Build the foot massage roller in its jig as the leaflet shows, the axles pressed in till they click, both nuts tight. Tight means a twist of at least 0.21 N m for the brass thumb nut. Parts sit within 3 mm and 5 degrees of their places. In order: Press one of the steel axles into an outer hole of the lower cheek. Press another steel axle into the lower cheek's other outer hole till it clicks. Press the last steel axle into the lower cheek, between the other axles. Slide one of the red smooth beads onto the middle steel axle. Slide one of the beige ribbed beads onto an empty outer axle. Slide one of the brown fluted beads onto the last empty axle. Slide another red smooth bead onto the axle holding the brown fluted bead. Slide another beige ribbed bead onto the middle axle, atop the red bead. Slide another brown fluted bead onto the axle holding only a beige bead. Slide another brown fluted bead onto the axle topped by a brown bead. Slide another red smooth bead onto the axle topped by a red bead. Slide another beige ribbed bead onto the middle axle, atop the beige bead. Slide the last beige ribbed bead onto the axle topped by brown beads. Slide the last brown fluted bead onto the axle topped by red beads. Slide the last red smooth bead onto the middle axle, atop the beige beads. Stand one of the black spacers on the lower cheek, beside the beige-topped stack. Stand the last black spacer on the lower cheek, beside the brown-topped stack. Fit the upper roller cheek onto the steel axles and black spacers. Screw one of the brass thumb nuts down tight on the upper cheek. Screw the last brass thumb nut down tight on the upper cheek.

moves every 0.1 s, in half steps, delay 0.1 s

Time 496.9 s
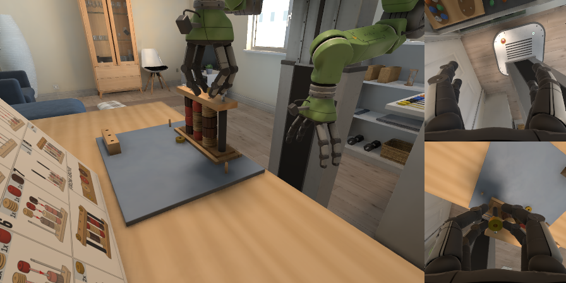C526 R500529371500600500408499539021t519482646i518518646m482520647r482480647e519475445 L568574389500600500470500595126t518574647i518426647m482426647r482574647e633493426

R530508486500446500500
R524506490498458500500r500511496
R512504496498476498500m500489496
hold
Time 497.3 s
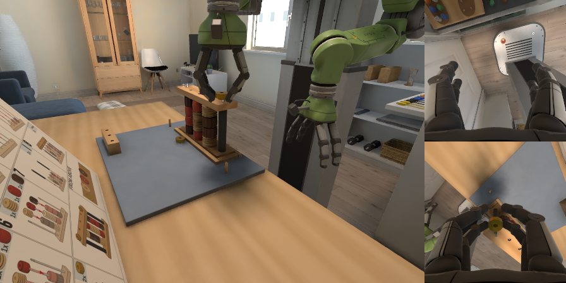C526 R505531369499600500400499510021t519482646i518518646m482520647r482480647e521475444 L568574389500600500470500595126t518574647i518426647m482426647r482574647e633493426

R500498502500500500500
Rm500488496r500512496
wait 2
Rm500487496
Rr500513496
hold
R500498504
Rm500486496
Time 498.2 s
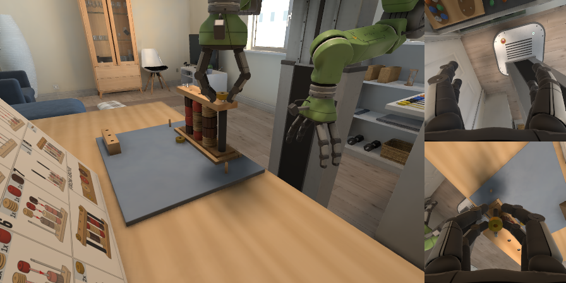C526 R505531369500600500400500509021t519482646i518518646m482520647r482480647e521475444 L568574389500600500470500595126t518574647i518426647m482426647r482574647e633493426

Rr500514496
hold
R500498504
R500498520m500485495r500515495
R501500538e506520534 Le500500500
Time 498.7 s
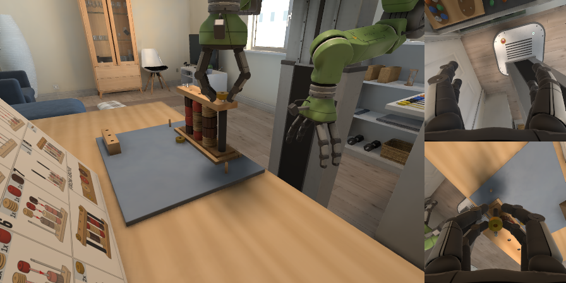C526 R505531369500600500400500509021t519482646i518518646m482520647r482480647e521475444 L568574389500600500470500595126t518574647i518426647m482426647r482574647e633493426

R503500548e507526540
R503500550e507524540 Le500500500
R503500540e506516532
R504500528m500484494r500516494e504510522
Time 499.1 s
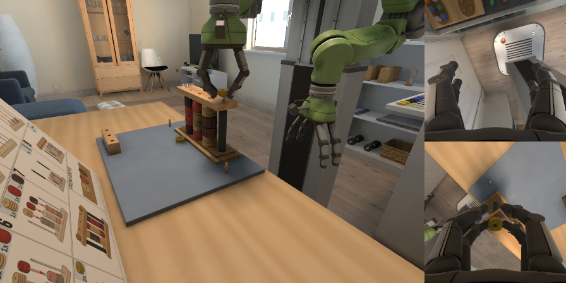C526 R506531379500600499400500509021t519482646i518518646m482520647r482480647e523480455 L568574389500600500470500595126t518574647i518426647m482426647r482574647e633493427

R502500514e502504510
Re500500500
hold
hold
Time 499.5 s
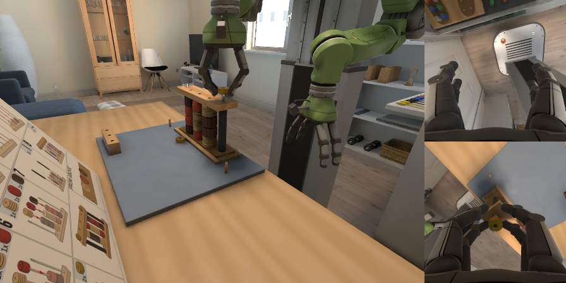C526 R506531382500600500400500509021t519482646i518518646m482520647r482480647e523481456 L568574389500600500470500595126t518574647i518426647m482426647r482574647e633493427

Rm500483494r500517494
hold
hold
R500504502
R498510502m500483493
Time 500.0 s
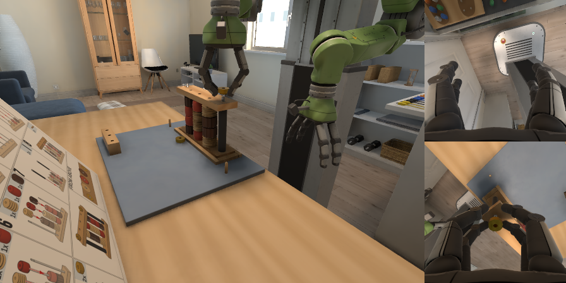C526 R506531382500600500400500509021t519482646i518518646m482520647r482480647e523481456 L568574389500600500470500595126t518574647i518426647m482426647r482574647e633493427

R498512502m500482493
R500510502r500518493
R500512502
R500514502
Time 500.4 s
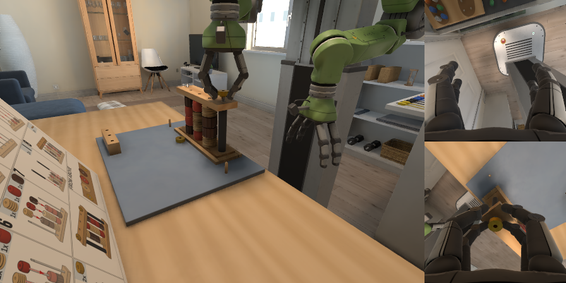C526 R506533382500600500400500509021t519482646i518518646m482520647r482481646e523482456 L568574389500600500470500595126t518574647i518426647m482426647r482574647e633493427

R500512500
hold
Rm500481493r500518494
hold
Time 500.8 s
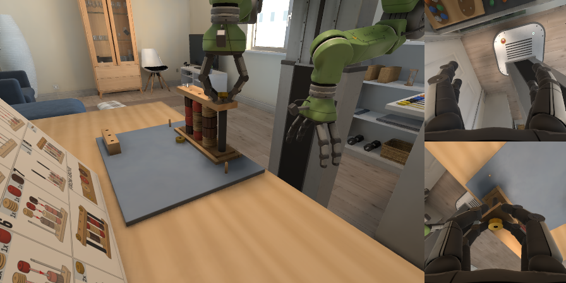C526 R506535382500600500400500509021t519482646i518518646m482519646r482481646e523483456 L568574389500600500470500595126t518574647i518426647m482426647r482574647e633493427

Rm500482494
hold
R498502502500512500500r500518494
R494502502500532500500
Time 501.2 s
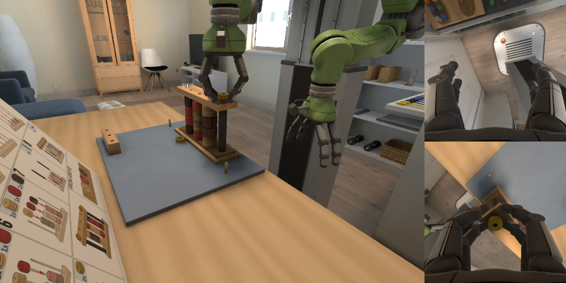C526 R506535382500600500400500510021t519482646i518518646m482519647r482481646e523483456 L568574389500600500470500595126t518574647i518426647m482426647r482574647e633493427

R490502504500558500500
R488502508500584500500
R486502510500600500500
R486502514500604500500r500519494
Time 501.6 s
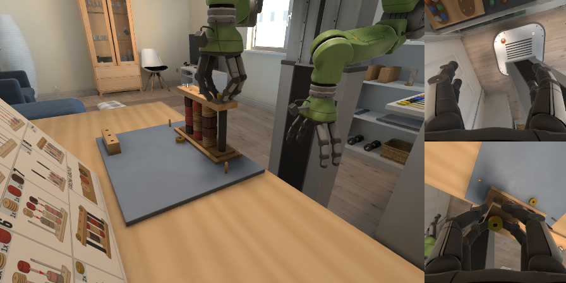C526 R504535383500600500418500557021t519482646i518518646m482519647r482481647e522485456 L568574389500600500470500595126t518574647i518426647m482426647r482574647e633493427

R488502516500606500500m500481493
R492502518500604502500
R494502518500604502500r500520493
R496502518500604500500
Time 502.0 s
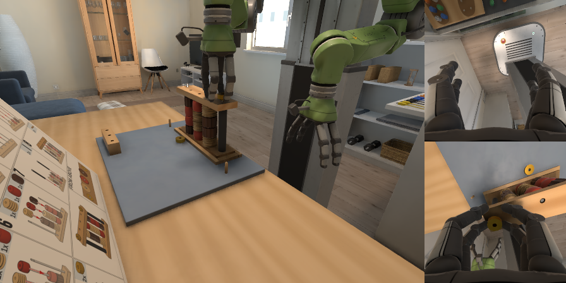C526 R502535386500600499493501600021t519482646i518518646m482518646r482480647e522490458 L568574389500600500470500595126t518574647i518426647m482426647r482574647e633493427

R500502518502604500500
R502502518502604500500m500483493r500521492
R506502518500604500500m500483494
R508502516500602500500r500522492e504510512
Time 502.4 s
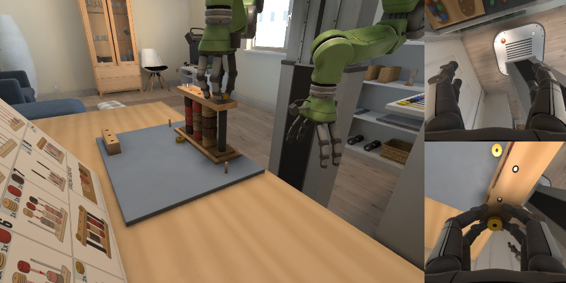C526 R503535388500600499558501581021t519482646i518518646m482518646r482480647e523494460 L568574389500600500470500595126t518574647i518426647m482426647r482574647e633493427

R510502514502602498500e504500510
R512502512502604498500e504498508
R514502510502604500500e504502506
R514502508502604500500r500522491e504502504
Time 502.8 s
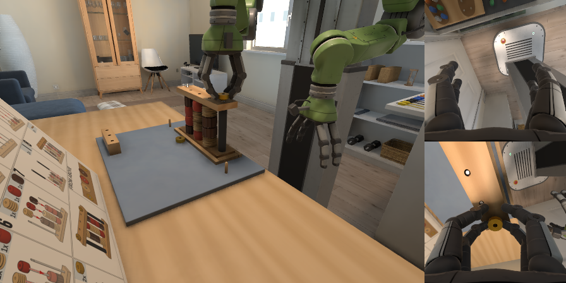C526 R506535390500600499599500516021t519482646i518518646m482519647r482481647e524495462 L568574389500600500470500595126t518574647i518426647m482426647r482574647e633493426

R514504504500604500500m500482493e504498502
R514504500500604500500e502498500
R514502498500604498500e502500496
R512502494500602498500m500480492r500520492e500502494
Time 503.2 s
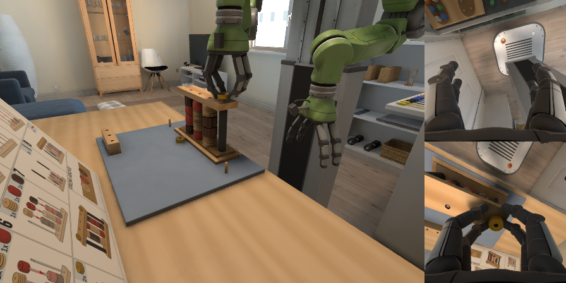C526 R509535389499600499574500433021t519482646i518518646m482521647r482483646e525495462 L568574389500600500470500595126t518574647i518426647m482426647r482574647e632493426

R510502490500602498500e500500490
R508502488500604500500r500519492e498502488
R504502488500604500500m500479492e498504484 Le500500500
R502502486500604498500e496502484
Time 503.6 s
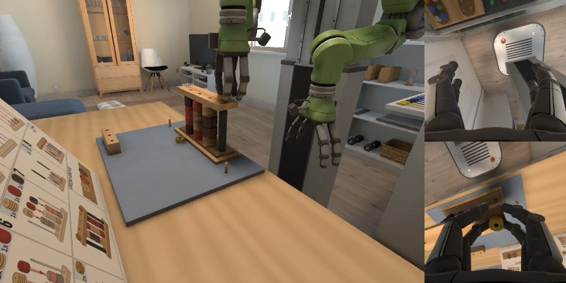C526 R510535387499600500515500401021t519482646i518518646m482521647r482483646e525495460 L568574389500600500470500595126t518574647i518426647m482426647r482574647e633493427

R500502486500604498500e496500486
R496500488500602498500m500478491r500518492
R492502490500602500500
R490502490500604500500r500518493
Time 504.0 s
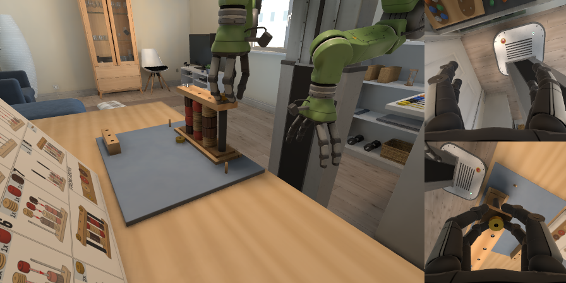C526 R510535384500600500440500420021t519482646i518518646m482520647r482482646e524496456 L568574389500600500470500595126t518574647i518426647m482426647r482574647e633493427

R492500494500580500500m500478491
R496500498498538500500
Rm500478491
R500500502
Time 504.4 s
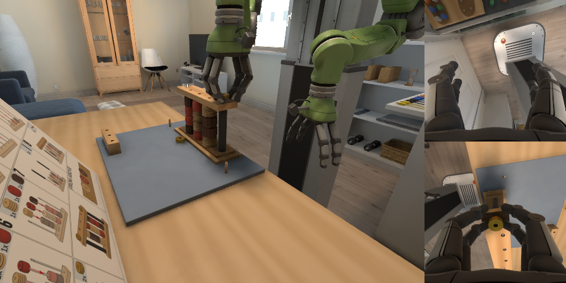C526 R508535382500600500410500456021t519482646i518518646m482520646r482482646e523498453 L568574389500600500470500595126t518574647i518426647m482426647r482574647e633493427

Rm500477491
R500500502500498500500t500494500i500506500m500483493r500512494
R500500502500496500500t500492500i500508500m500486493r500509495
R500500502500492500500m500487494r500508495
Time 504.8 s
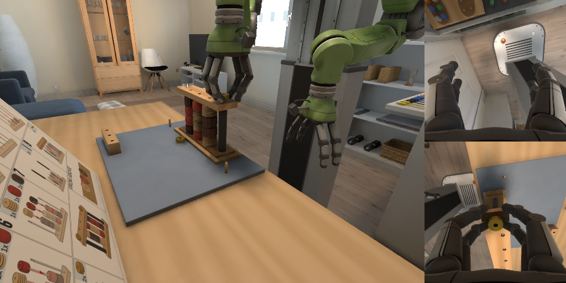C526 R508535382499600500411499455027t519478647i518521646m482519646r482481646e523498454 L568574389500600500470500595126t518574647i518426647m482426647r482574647e633493427

R500500504500484500500m500489495r500507496
R496498510500476500500m500490496r500507497
R492498518500470500500m500492496r500506498
R490498520500466500500m500494497r500505498
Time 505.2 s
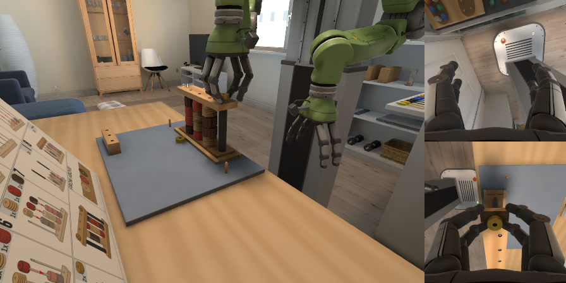C526 R508535383500600500418500442036t519474646i518526646m482518645r482479645e523498454 L568574389500600500470500595126t518574647i518426647m482426647r482574647e633493427

R490498518500464500500m500496498r500504499
R494498512500472500500m500499500r500500501
R498500504500486500500m500507503r500493503
R500500500m500511504r500492503
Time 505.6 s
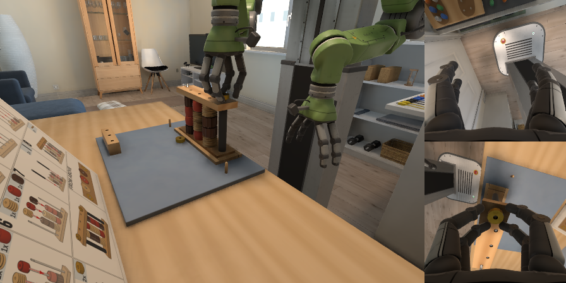C526 R506535386500600500433500426036t519474646i518526646m482515643r482482644e523497457 L568574389500600500470500595126t518574647i518426647m482426647r482574647e633493427

Rm500510503r500493502
hold
R500500502500488500500t500505500i500495500m500496500r500505500
R500500502500468500500i500490500m500495500r500505500
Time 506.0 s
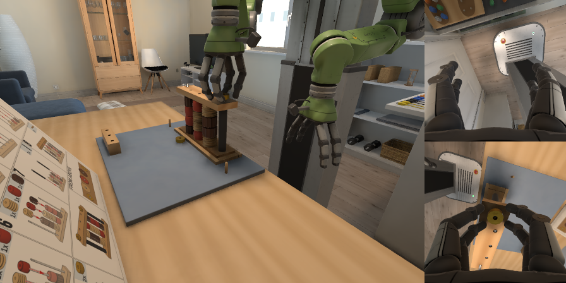C526 R506535386500600500437500423034t519475646i518525646m482524646r482476647e523497457 L568574389500600500470500595126t518574647i518426647m482426647r482574647e633493427

R500500502500440500500t500505500i500496500r500505500
R500500502500412500500t500505500i500495500m500496500r500505500e502478506 Le500498500
R500498502500396500500t500505500i500497500m500496500
R500498502500394500500t500505498i500491497m500492497r500509497
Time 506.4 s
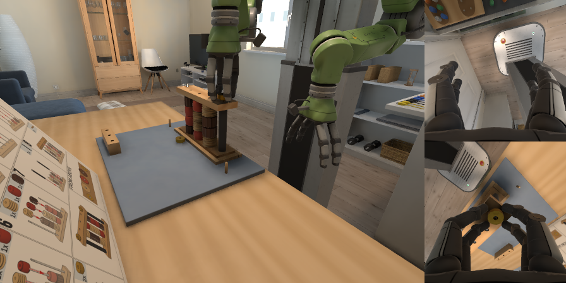C526 R506535386500600500482500402022t519481646i518519646m482519646r482482647e523495458 L568574389500600500470500595126t518574647i518426647m482426647r482574647e633493427

R500500500500392500500t500501500i500499500m500499500r500501500
R498500500500392500500t500504499i500495498m500495498r500506498
R500500502500392500500t500509497i500489496m500489496r500512496
R500500502500392500500t500499501i500502501m500502501r500497501
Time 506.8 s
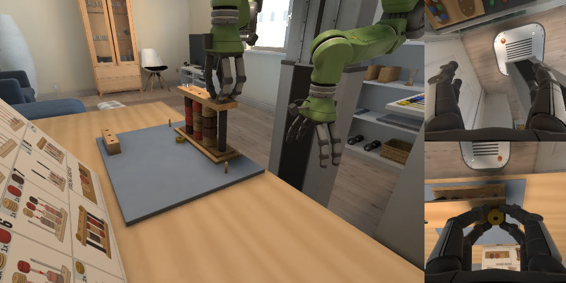C526 R506535386500600500560500420011t519486645i518513645m482513645r482488645e523491459 L568574389500600500470500595126t518574647i518426647m482426647r482574647e633493427

R500498502500392500500i500505503
R500498502500392500500i500508503m500508504r500491503e502476506 Le500498500
R500500502500390500500i500504501m500506502r500496501
R500500502500390500500i500501500m500501501r500499500
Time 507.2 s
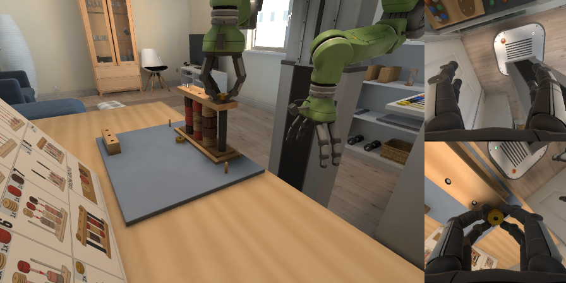C526 R506535386500600500600500502017t519484647i518517647m482517647r482483647e524485460 L568574389500600500470500595126t518574647i518426647m482426647r482574647e633493426

R500500500500392500500m500499500e500494502
R500500500500392500500i500499500e500500502
R500498500498392500500
R500498502500392500500e500502502 Le500498500
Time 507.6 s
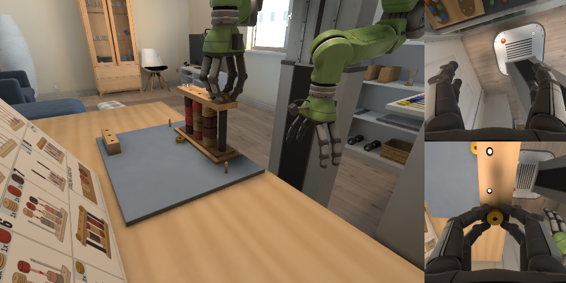C526 R506535386500600500573500568017t519484647i518517647m482517647r482483646e524484460 L568574389500600500470500595126t518574647i518426647m482426647r482574647e633493426

R500500502500392500500
R498500500500392500500e500500500
R498500502500392500500e500504500
R500498502500392500500
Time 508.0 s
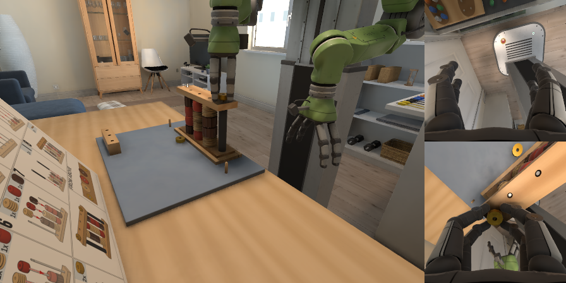C526 R506535386500600500489500599017t519484647i518517647m482517647r482483646e524484460 L568574389500600500470500595126t518574647i518426647m482426647r482574647e633493427

R500498502500392500500e500502502 Le500498500
R500500500500390500500
R500500500498390500500e500500502
R500500502500392500500e500508502 Le500502500
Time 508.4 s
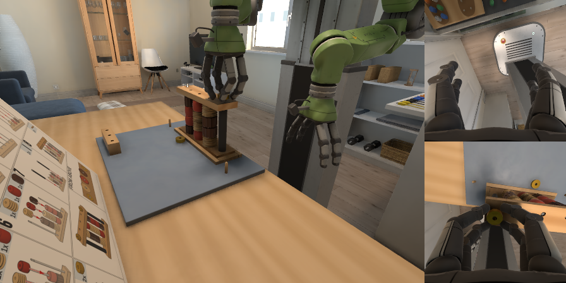C526 R506535386500600500419500558017t519484647i518517647m482517647r482483646e524484460 L568574389500600500470500595126t518574647i518426647m482426647r482574647e633493427

R500500502500392500500
R500498500500392500500
R500500502500416500500e500496500 Le500498500
R500500502500460500500
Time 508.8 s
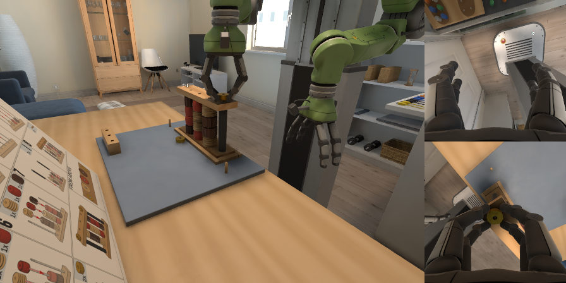C526 R506535386500600500400500493017t519484647i518517647m482517647r482483646e524483460 L568574389500600500470500595126t518574647i518426647m482426647r482574647e633493427

hold
hold
R500498500500506500500t500503500i500497500m500496500r500502500
R500498500500514500500t500505500i500495500m500494500r500505500
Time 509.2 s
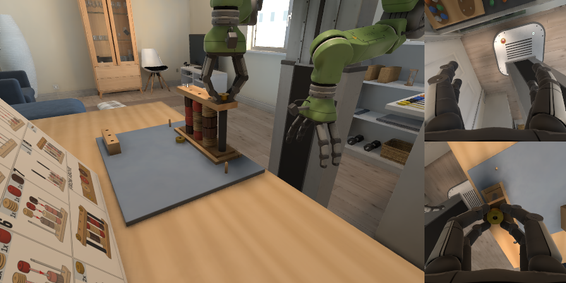C526 R506535386499600500401499485016t519484647i518516647m482516647r482484646e524483460 L568574389500600500470500595126t518574647i518426647m482426647r482574647e633493426

R500500500500530500500t500505500i500494500m500494499
R500500502500548500500t500504500i500495500r500505500
R498500502500572500500t500504498i500494497m500494497r500505498
R498500502498592500500t500510495i500485492m500485493r500514493
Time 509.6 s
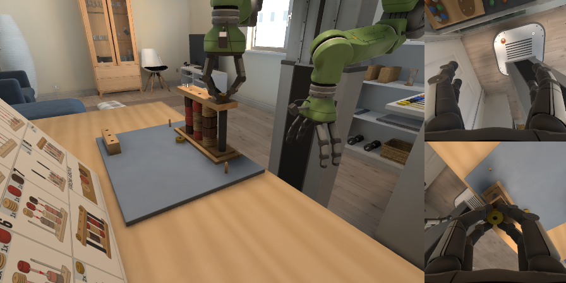C526 R506535386499600500401499513006t519489647i518511647m482510646r482488647e524484460 L568574389500600500470500595126t518574647i518426647m482426647r482574647e633493426

R500500502498600500500t500512494i500483492m500483492r500516492
R500498502500602500500
R500496500500602500500t499510495i500487494
R500496500500602500500t499509496i500489495m500488495r500512495
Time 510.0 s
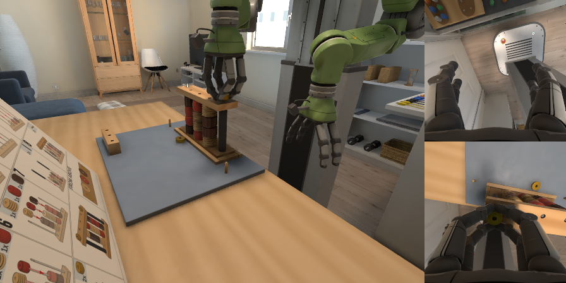C526 R506536386500600500437500578000t519492645i518506644m482505644r482493644e524489460 L568574389500600500470500595126t518574647i518426647m482426647r482574647e633493426

R500496500500602500500i500490496m500489496r500511496
R500496500500604500500t499508497i500492496r500510496
R500498502500602500500t499507497i500492496m500490495r500508496
R500498502500602500500t499505497i500494497m500492496r500507497
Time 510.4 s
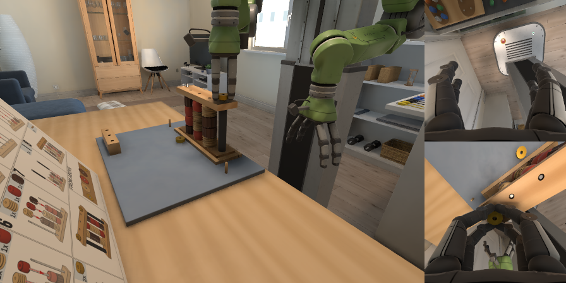C526 R506535386500600500511500599000t519492645i518506645m482506645r482493645e523492458 L568574389500600500470500595126t518574647i518426647m482426647r482574647e633493426

R500498502500602500500t499504498i500496498m500494497r500505498
R500498502500602500500t499503498i500498499m500496498r500503498e500506498
R498498502500602500500t499503499r500503499
R498498502500602500500t499504499e500500496
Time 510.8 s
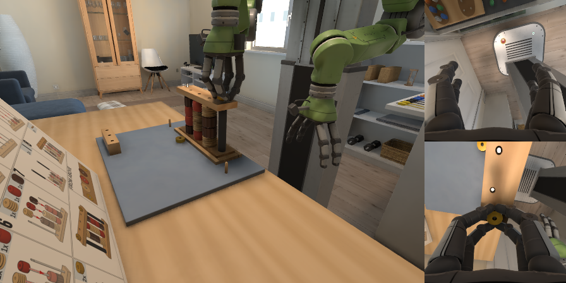C526 R506535386500600500583500555000t519492646i518507645m482506645r482492645e523496458 L568574389500600500470500595126t518574647i518426647m482426647r482574647e633493426

R498498502500602500500t500505498i500496498m500494497r500505498e500496498
R500498502500602500500e500494502 Le500500500
R500498504500602500500t499503498i500497499m500495498r500504498e500496500
R500498504500604500500m500496498r500503499
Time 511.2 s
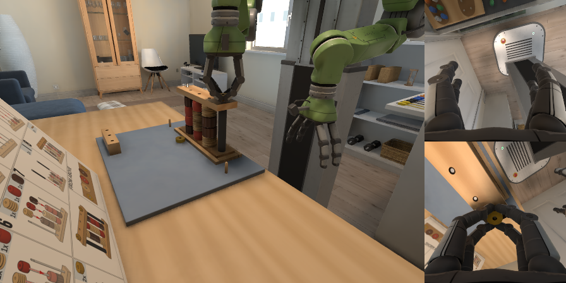C526 R506535386500600500599500490000t519492646i518507645m482506645r482492645e523495458 L568574389500600500470500595126t518574647i518426647m482426647r482574647e632492426

R500498504500604500500i500498499r500502499e500500500 Le500502500
R498498502500602500500i500497499m500495498e500494502
R498498502500602500500t500504498i500496498m500494497r500504498e500496500
R500498504500602500500i500495498m500493497
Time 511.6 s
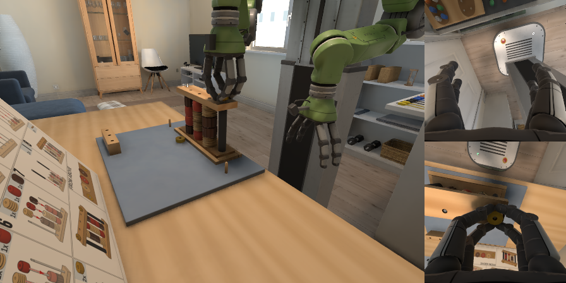C526 R506536386500600500555500417000t519492645i518508645m482507645r482492645e523495458 L568574389500600500470500595126t518574647i518426647m482426647r482574647e633493426

R500498502500602500500t500505498m500492497e500502498
R498498502500602500500i500494498r500505498e500498500
R500498504500604500500t499505498e500498500
R500496502498604500500i500493497r500506497e500498500
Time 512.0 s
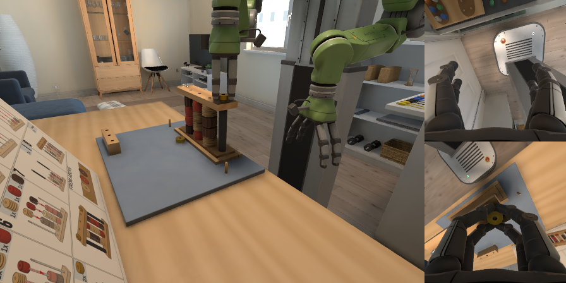C526 R506536386500600500490500401000t519493645i518508645m482506645r482492645e523496457 L568574389500600500470500595126t518574647i518426647m482426647r482574647e632492426

R500498502498602500500
R500498502500602500500t499504499i500495498m500494498r500505499
R500496502500602500500t499503499m500495498r500504499
R500498502500594500500i500496499r500503499
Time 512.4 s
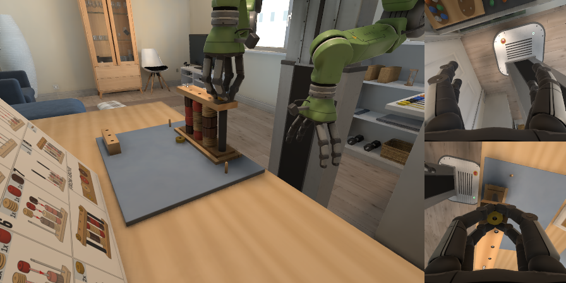C526 R506536386500600500422500437000t519492646i518507645m482506646r482492645e523497457 L568574389500600500470500595126t518574647i518426647m482426647r482574647e632492426

R500498502500558500500t500502499i500498499m500497499r500502499
R500498502500520500500t500501499i500499499m500498499r500501499
Ri500501500m500499500r500499500
Rt499500500m500500499
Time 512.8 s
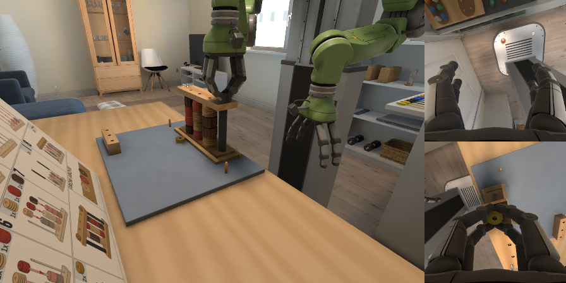C526 R506536386500600500405500469000t519492646i518508645m482506646r482491645e523500456 L568574389500600500470500595126t518574647i518426647m482426647r482574647e632492426

R500498502500496500500m500500499
R500498502500478500500t500501500m500499500e502490504 Le500502500
R500498502500454500500t501500500m500500501
R502498502500428500500t500498500i500501500m500502501r500499500
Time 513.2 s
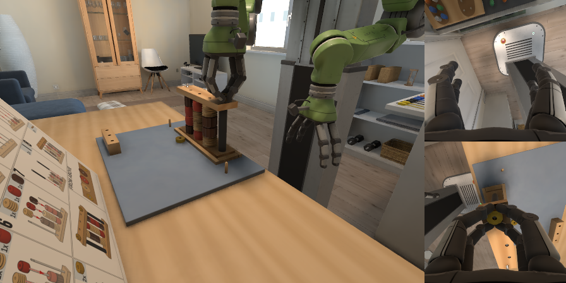C526 R506535386500600500410500457001t519492646i518509646m482506646r482490646e523499456 L568574389500600500470500595126t518574647i518426647m482426647r482574647e632492426

R500498502498408500500t500497500i500501500m500503500r500499500
R500498502500398500500t499496500i500502500m500504500r500498500
R500500500500396500500t499494500i500504499m500508500r500495500
R500500502500396500500t499493500i500505499m500510500
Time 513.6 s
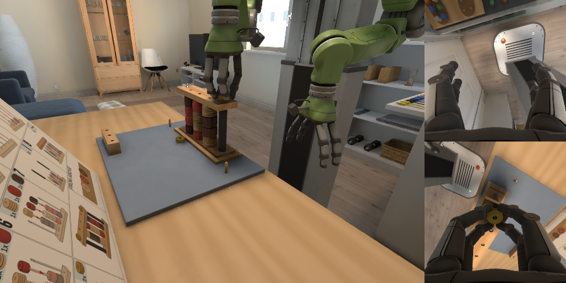C526 R506535386499600500459500409007t519488646i518512646m482509646r482489646e523496457 L568574389500600500470500595126t518574647i518426647m482426647r482574647e632492426

R500500502500398500500t499494501i500504501m500510501r500496501e502476506 Le500502500
R502500502500398500500t500498501m500504501
R500500502500398500500t500501501i500501501m500500501
R500500500500398500500t500502500
